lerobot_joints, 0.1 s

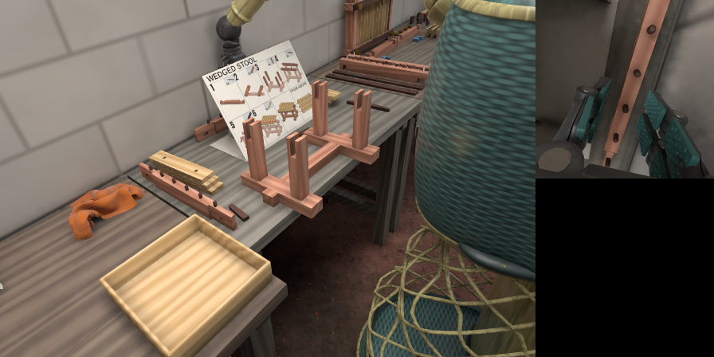R joints 129 21 6 84 -25 -48 -62, 847 -388 918, 0 0 -100, 92 -40 0, 44. Torso joints 620. Base. Camera 199 738 1438, 37 -72 -59, -92 -38 -10
{"j1.pos": 129.4, "j2.pos": 21.1, "j3.pos": 6.4, "j4.pos": 83.7, "j5.pos": -25.1, "j6.pos": -47.6, "j7.pos": -61.7, "grip.pos": 39, "t1.pos": 620.0, "forward.pos": 0.0, "left.pos": 0.0, "turn_left.pos": 0.0}

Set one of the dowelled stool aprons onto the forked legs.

{"j1.pos": 127.9, "j2.pos": 21.1, "j3.pos": 6.4, "j4.pos": 83.9, "j5.pos": -25.3, "j6.pos": -45.8, "j7.pos": -61.6, "grip.pos": 39, "t1.pos": 620.1, "forward.pos": 0.1, "left.pos": 0.0, "turn_left.pos": 0.0}
